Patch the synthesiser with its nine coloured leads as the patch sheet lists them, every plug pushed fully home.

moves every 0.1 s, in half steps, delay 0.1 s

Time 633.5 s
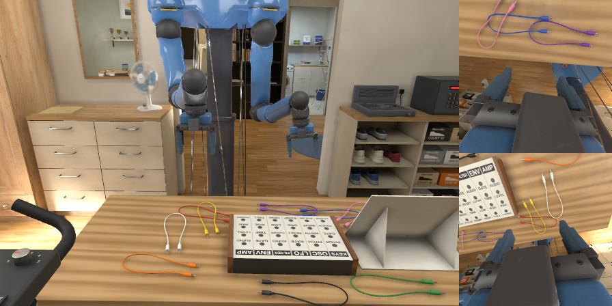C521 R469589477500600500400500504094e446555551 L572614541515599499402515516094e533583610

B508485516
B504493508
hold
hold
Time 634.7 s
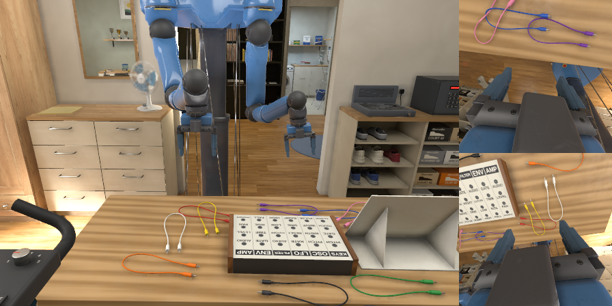C521 R470589475500600500400500500094e443555546 L571614542515599499402515512094e527583609

R500506500e500508500 L500508500e500508500
R498520499e500520500 L500520500e500520500
R498534499e500534500 L498532499e500534500
R500542500e500542500 L498542499e499540502
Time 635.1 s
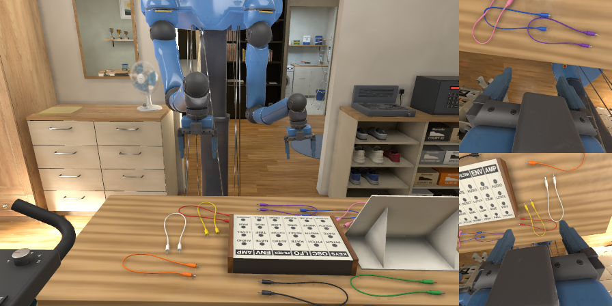C521 R470592475500600500400500500094e443557546 L571617542515599499402515512094e527585609

R500552500e499544502 L500550500e499542504
R502550501e499544502 L502550501e499540504
R499542502e499542502 L501542503e499540502
R499538502e500540500 L499538502e500540500
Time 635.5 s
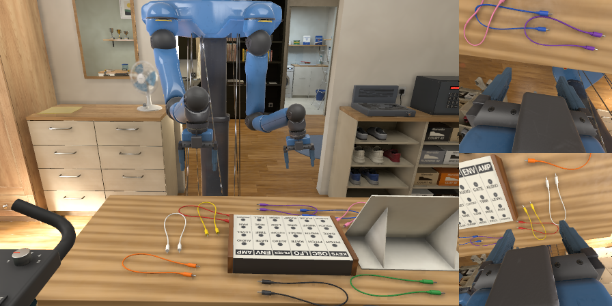C521 R470603475500600500400500500094e443566546 L571628542515599499402515512094e527594610

R500538500e500540500 L497538501e500540500
R500538500e500540500 L500540500e500540500
R500538500e500540500 L500540500e500540500
R500538500e500540500 L500538500e500540500
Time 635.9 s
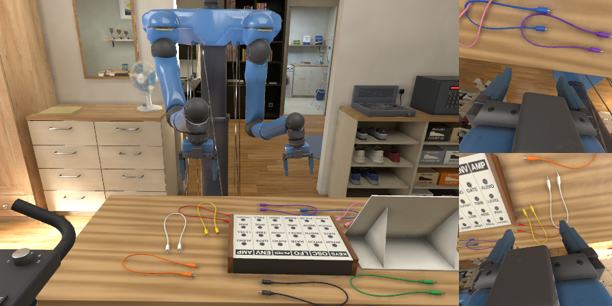C521 R470612475500600500400500500094e443575546 L571637542515599499402515512094e527603610

R500538500e500540500 L500538500e500540500
R500538500e500540500 L500538500e501540498
R500538500e500540500 L500538500e500540500
R500536500e500540500 L500536500e500540500
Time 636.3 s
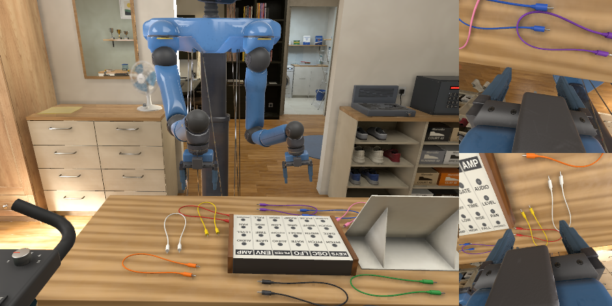C521 R470620475500600500400500500094e443584546 L571646542515599499402515512094e527612610

R500530500e501538498 L500530500e501540496
R500518500e501528498 L499518502e501530496
hold
hold
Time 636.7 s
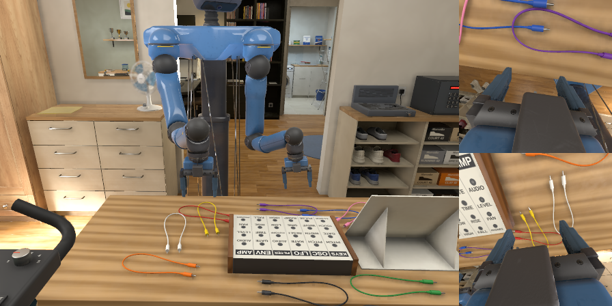C521 R470626475500600500400500500094e443592546 L571651542515599499402515512094e527620609

L500500500
hold
hold
R519502490495496502460 L486500492500500500460
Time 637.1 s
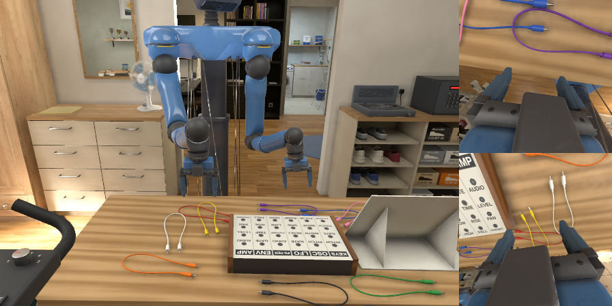C521 R470626475500600500400500500094e443592546 L571651542515599499402515512094e527620609

R541502477488490504460 L467500485498500499460
R570502462480482507460 L443500474496500500460
R595504453473474509500 L423500466495500502460
R608502447470470512460 L415500465495500502460
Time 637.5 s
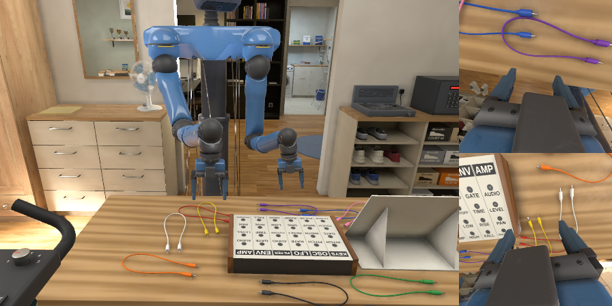C521 R482626469496599489401495490084e449589545 L562651538515599497402515511070e527620610

R605500448470468512460 L416500468495500502465
R583498461476472508461 L432500476
R556498476483482504500 L454502485497500503500
R528498489491490501500 L477500493
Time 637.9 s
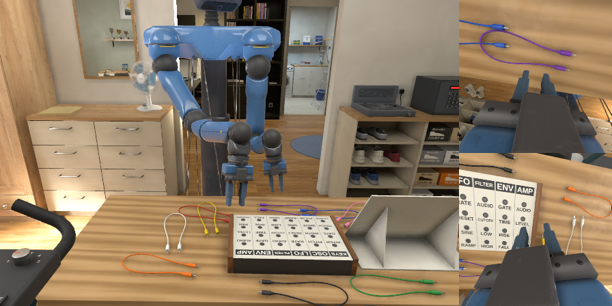C521 R502627459493595470406484471027e461579544 L546651532515599495402515511027e528620609

R508498497496496500500
hold
L500500500
hold
R496500500
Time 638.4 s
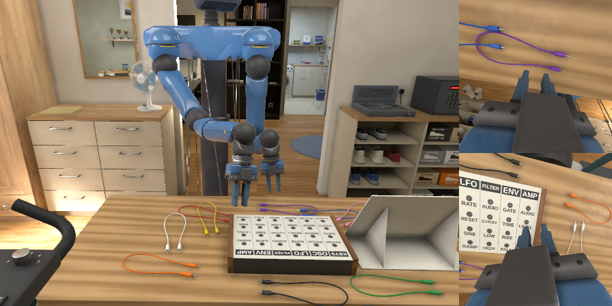C521 R504626458494594467407482469024e463578544 L544651531514599494402514511027e528620609

R492500499500502500500 B500501502
R486500497 B499502504
R482498495500502500500 B499503505
R476500495500502500500 B499504506
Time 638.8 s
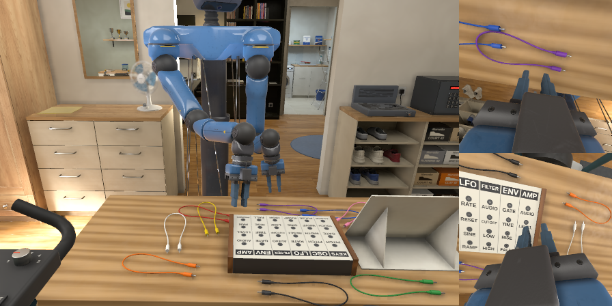C521 R504627458494594467407483469024e463579544 L545651531514599494402514510027e528620610

R472500496500504500500 B498505508
R466500494500504500500 B498506510
R462498492500504500500 B498506511
R457498490500506500500 B498507512
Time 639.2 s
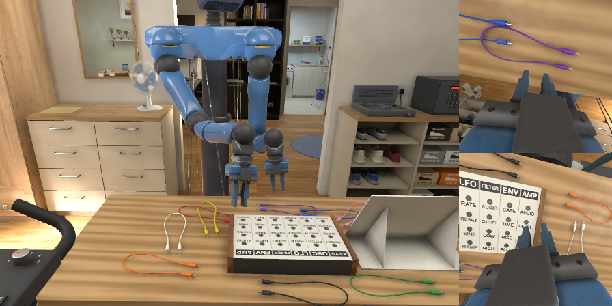C521 R504627458494594467407483469024e464581544 L549651534514599494401514508027e531620612

R452500490500506500500 B497507513
R449500489500506500500 B497508515
R444500489500506500500 B497509516
R440500488500506500500 B497510517
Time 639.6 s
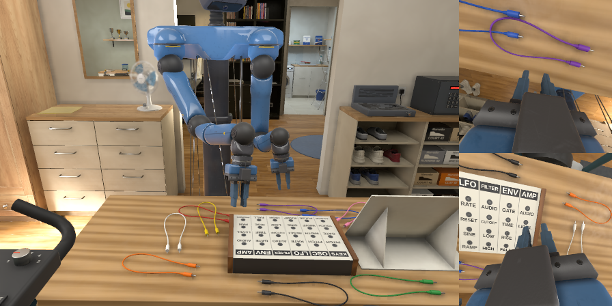C521 R503627458494594467406483469024e465584545 L556651538514599495401514504027e534620615

R439500487500508500500 B496510518
R435498486500508500500 B496511519
R430500486499508502500 B496511520
R428500486499508502500 B496512520
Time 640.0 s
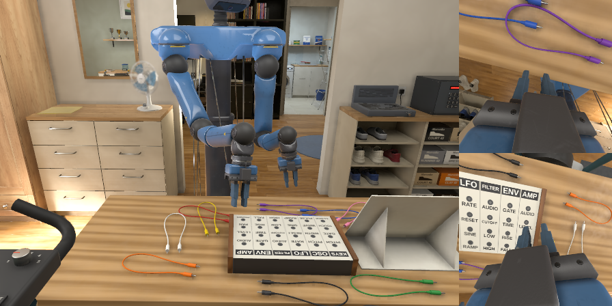C521 R504627458494594467406483469024e468588545 L566651545514599495401514498027e540620620

R424500486500508500500 B495512521
R420498485500510500500 B495512522
R420500485500510500500 B495512523
R418500484500510500500 B496513523
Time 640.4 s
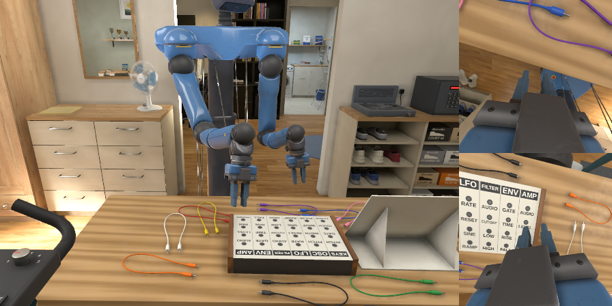C521 R503627458494594467406483469024e471592546 L576651553514599496401514492027e545620627

R417500483500510500500 B496514523
R417500483500510500500 B495514524
R417500483499510502500 B495514524
R417498483499510502500 B495513524
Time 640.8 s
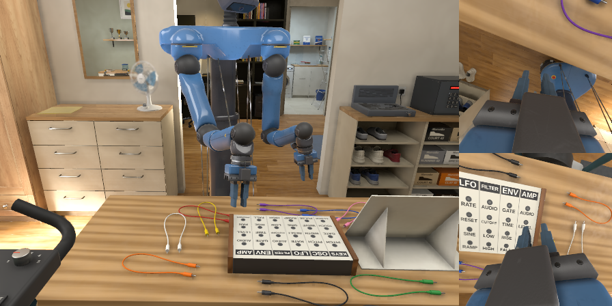C521 R503627458494594467406483469024e474595547 L587651563515599497402514485027e551620634

R414498484500510500500 B495513524
R415500482500508500500 B495514524
R415500482500508500500 B495514524
R418500484500510500500 B495513524
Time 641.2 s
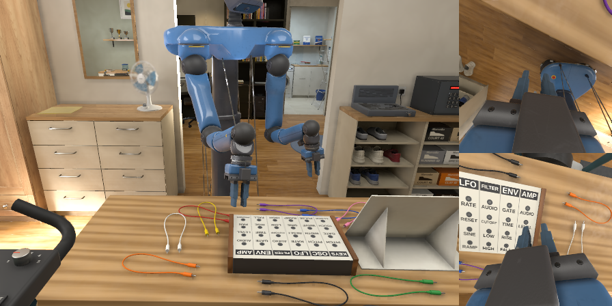C521 R503627458494594466406483469024e478597548 L598651574515599499404514477027e556620642

R420498485500510500500 B495513524
R418498484499510502500 B495513523
R420500485499510502500 B495513522
R425500484500508500500 B496512522
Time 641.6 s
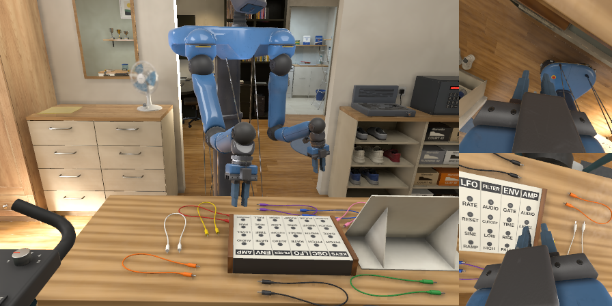C521 R504627458494594466406483469024e482598549 L607651585515599500406514470027e561620651

R427498485500508500500 B496512521
R429498484500508500500 B496512520
R433500485500508500500 B496511519
R436500488500508500500 B496510519
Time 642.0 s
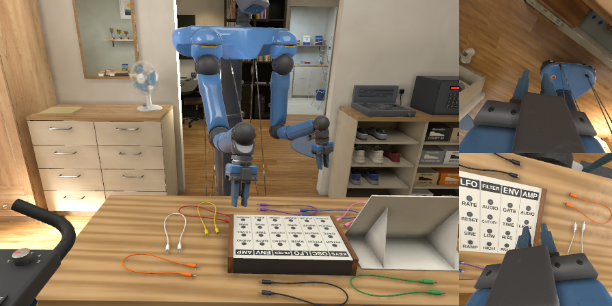C521 R504627458494594466406483469024e486598550 L615651596515599501408514464027e565620658

R438500489500508500500 B496510518
R440498488500506500500 B497510516
R445498488499506502500 B497509515
R451500488499506502500 B497508514
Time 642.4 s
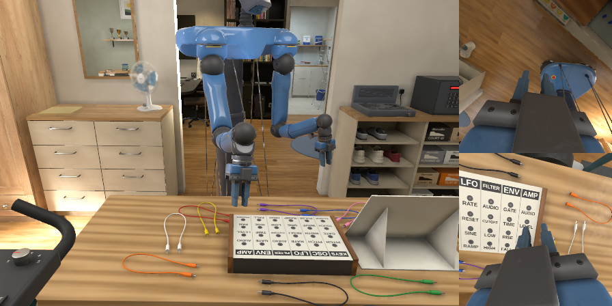C521 R504627459494594466406483469024e489598551 L621651606515599501410514459027e567620665

R457500490500506500500 B497507513
R459500491 B498506512
R462500492500504500500 B498506511
R469500492500504500500 B498505509
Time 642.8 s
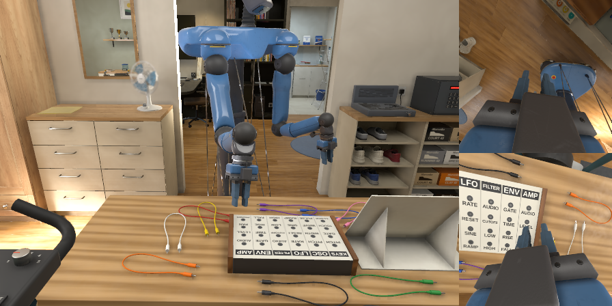C521 R504627458494594466407483469024e492598552 L625651613515599502412514456027e569620670

R474498494500504500500 B499504507
R480498497 B499503506
R484500496 B499503505
R490500498
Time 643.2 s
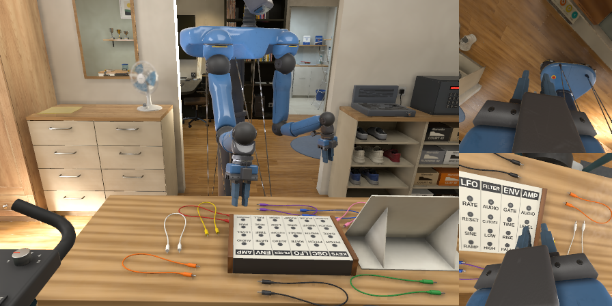C521 R504626458494594466406483469024e493598552 L627651617515599502413514453027e570620673

R494500500 B500501501
R494500500500502500500
R492500499 B501500502
R489500500 B501500503
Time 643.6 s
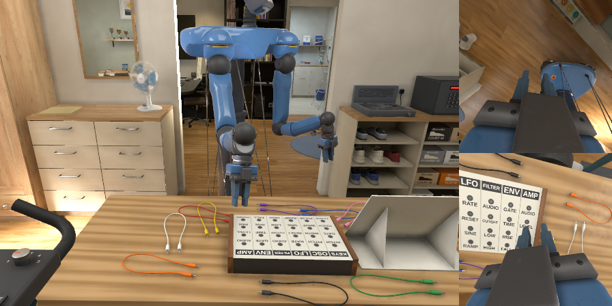C521 R504627458494594466406483469024e493598552 L628651618515599502413514453027e570620674

R486500503500502500500 B501500504
R481500506 B502501505
R476498506500502500500 B503501506
R474498507500504500500 B504501508
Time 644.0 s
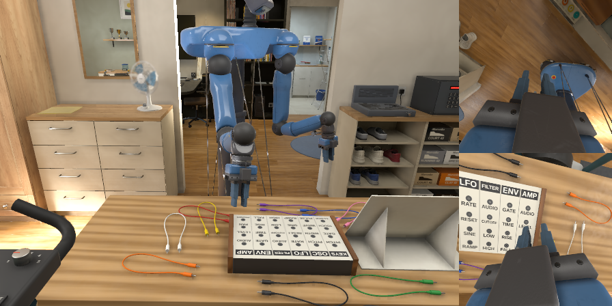C521 R503627458494594466406483469024e494599552 L629651619515599503413514452027e570620674

R471500508500504500500 B504501509
R465502508500504500500 B504501510
R460500508500504500500 B504501511
R458498510500506500500 B505501513
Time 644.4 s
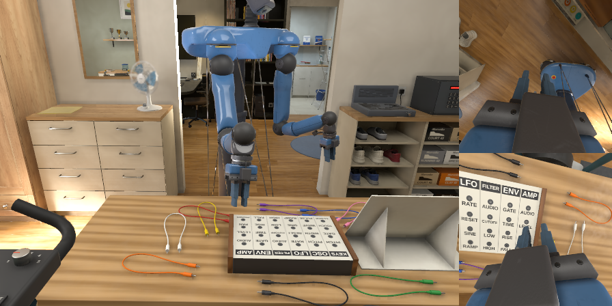C521 R504627458494594466406483469024e495600552 L631651621515599503415514450027e571620674

R453500512500506500500 B506501514
R451500511499506502500 B506501515
R446500512501506503500 B507501516
R443500515502506501500 B507501517
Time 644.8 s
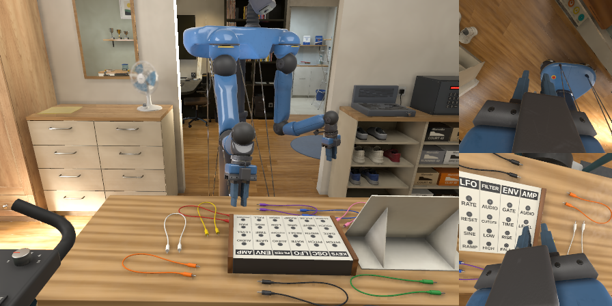C521 R504627458494594466406483469024e497602551 L634651624514599504417514446027e572620675

R440500516500508500500 B507502517
R437500514500508500500 B508502518
R434498516500508500500 B508502519
R433498517500508500500 B508502520
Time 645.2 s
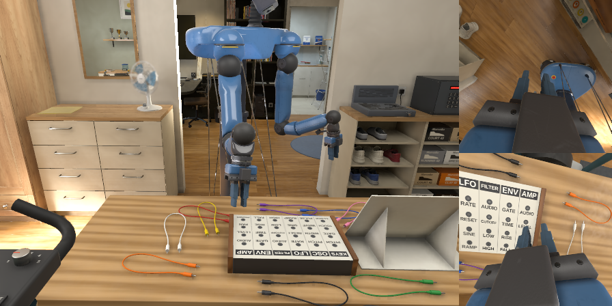C521 R503627458494594466406483469024e500604550 L638651629514599504420514442027e574620676

R430500516500508500500 B509502521
R427500517500508500500 B509502522
R425500518500510500500 B509502522
R423500518500510500500 B509502523
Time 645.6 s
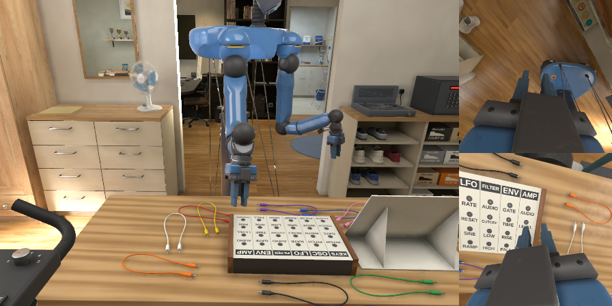C521 R504627458494594466406483469024e504606550 L643651634514599505424514437027e575620677

R422498519500510500500 B510502523
R421500521501510503500 B510502523
R419500521501510503500 B510502524
R420500519500510500500 B510502524
